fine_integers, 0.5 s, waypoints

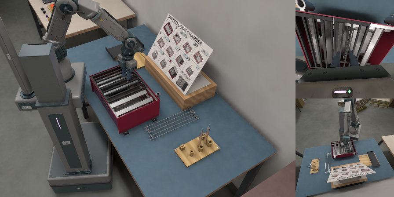R -14 -382 202, -12 12 -99, -78 -63 2, 27. Base. Camera -1153 -423 1252, 67 -5 -74, -7 -100 0
-1411,-38187,20240,-27769,13220,2440,2705,0,0,0

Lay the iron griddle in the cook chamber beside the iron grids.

18277,-41666,18776,-30615,5640,2527,2705,30,0,-6
